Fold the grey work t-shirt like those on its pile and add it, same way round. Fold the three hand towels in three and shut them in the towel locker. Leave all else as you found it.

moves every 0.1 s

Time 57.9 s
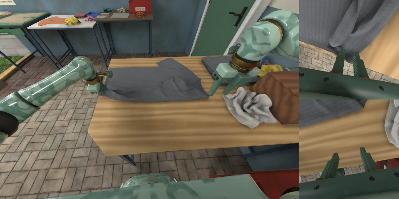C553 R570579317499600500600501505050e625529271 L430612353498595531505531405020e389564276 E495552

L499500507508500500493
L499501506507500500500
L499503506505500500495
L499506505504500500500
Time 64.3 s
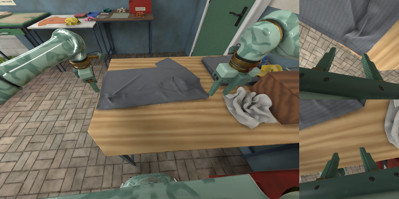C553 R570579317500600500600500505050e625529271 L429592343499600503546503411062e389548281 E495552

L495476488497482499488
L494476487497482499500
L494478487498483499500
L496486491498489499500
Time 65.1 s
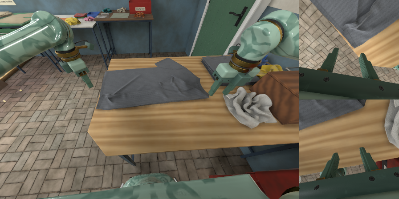C553 R570579317500600500600501505050e625529271 L426582337500600500568500427050e384539279 E495552

hold
B500502499
B498507494
B497514487
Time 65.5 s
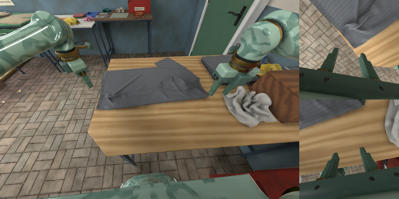C553 R569579317499600500600501505050e625529272 L426582337500600500568500427050e384539278 E495552

B495521481
B493528474
B492535468
B492541463
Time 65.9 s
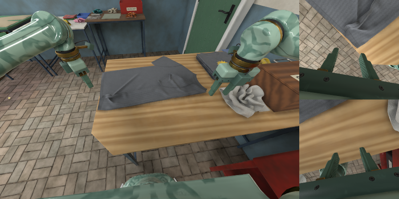C553 R570579317499600500600501505050e626529274 L426582337500600500568500427050e385539278 E495552

B491546459
B490551454
B489554451
B488557449
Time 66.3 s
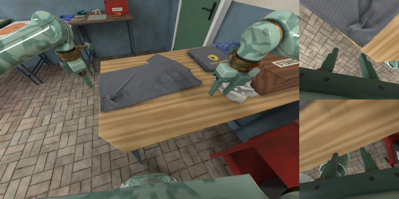C553 R570579317499600500600501505050e627529275 L426582337500600500568500427050e386539278 E495552

B488557449
B489558448
B489558448
B489555451
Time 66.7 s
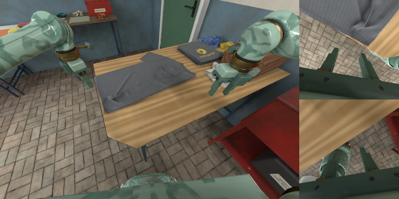C553 R570579317499600500600501505050e627529275 L426582337500600500568500427050e386539277 E495552

B489552453
B490548457
B491544461
B492539465
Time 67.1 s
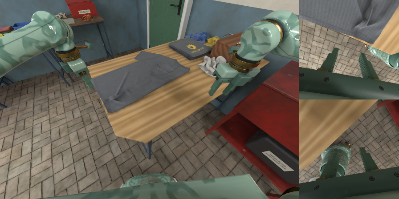C553 R570579317500600500600500505050e627529274 L426582337500600500568500427050e386539278 E495552

B493532471
B494525477
B496518483
B498510491
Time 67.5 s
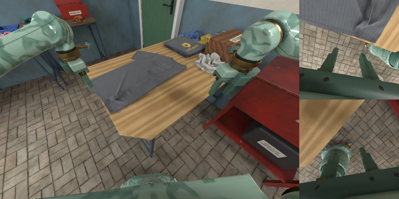C553 R570579318500600500600500505050e626529272 L426582337500600500568500427050e385539279 E495552

B499504497
B500504496
B500509492
B501515488
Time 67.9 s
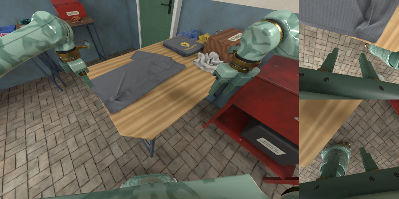C553 R569579317499600500600501505050e625529272 L426582337500600500568500427050e384539278 E495552

B501521483
B502527478
B502532474
B503537470
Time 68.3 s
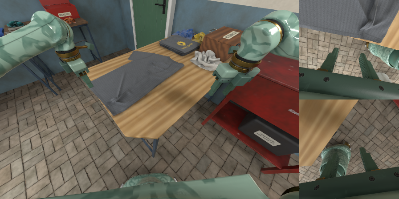C553 R570579317499600500600501505050e626529273 L426582337500600500568500427050e385539277 E495552

B503542466
B503547461
B504551458
B505555455
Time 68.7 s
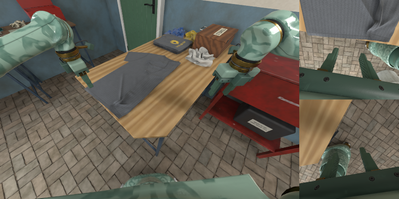C553 R569579318499600500600501505050e627529274 L426582337500600500568500427050e386539277 E495552

B505558452
B505561450
B506565447
B506567444
